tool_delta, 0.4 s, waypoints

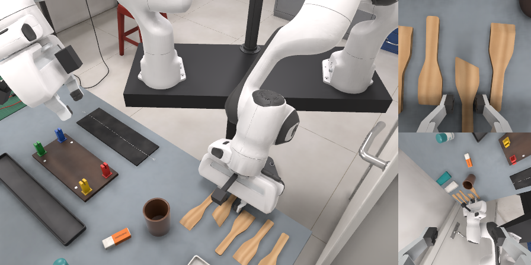R -225 371 431, 43 86 -27, -13 35 93, 80. L 77 688 425, -24 91 -33, -81 0 59, 31. Camera 703, 0 72 69, 100 0 0

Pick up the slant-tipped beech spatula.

R500500500 L502500494500500500508
